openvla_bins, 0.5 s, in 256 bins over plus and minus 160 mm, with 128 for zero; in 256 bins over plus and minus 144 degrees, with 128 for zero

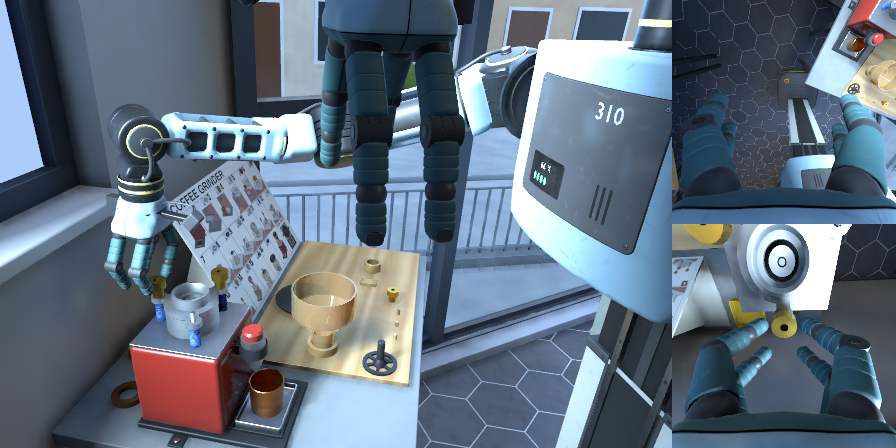R -288 78 724, -13 89 43, -23 40 -89, 31, tips 18 -24 131, 19 24 131, -19 23 131, -19 -23 131. L 25 -30 306, -3 91 42, -17 -42 89, 112, tips 19 66 131, 19 -66 131, -19 -66 131, -19 66 131. Base. Camera 605, 3 -91 -42

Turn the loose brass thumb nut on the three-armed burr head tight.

129 133 122 129 104 117 49 128 131 128 128 124 128 128 124 128 128 131 128 128 128 128 128 128 128 255 128 128 128 128 128 128 128 128 128 128 128 128 128 128 128
